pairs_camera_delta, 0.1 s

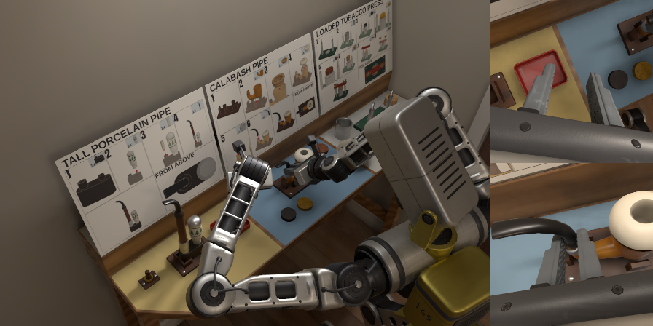R 140 20 1425, -51 3 86, 74 -49 46, 15. L 4 66 1244, -7 23 97, 99 -10 9, 37. Base. Camera 1109, 0 -71 -70

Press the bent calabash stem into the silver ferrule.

R: position x=+2 y=-1 z=+0 rotation rx=-1.2 ry=+0.6 rz=-0.4 grip=-15 | L: position x=+0 y=+0 z=+1 rotation rx=-0.1 ry=+0.0 rz=+0.0 | base forward=+0 left=+0 turn_left=+0.0
